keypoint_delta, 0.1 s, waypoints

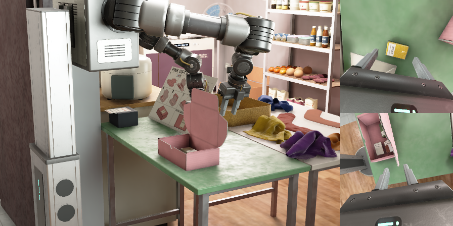R 219 477 1909, -18 93 31, 89 2 46, 39. L 141 635 2282, 14 99 -1, -83 11 -55, 95. Base. Camera 707, 0 24 97, 100 0 0

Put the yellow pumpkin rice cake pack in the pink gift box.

R499500499502501503502500501 L500545500505500502496501497 B500500500
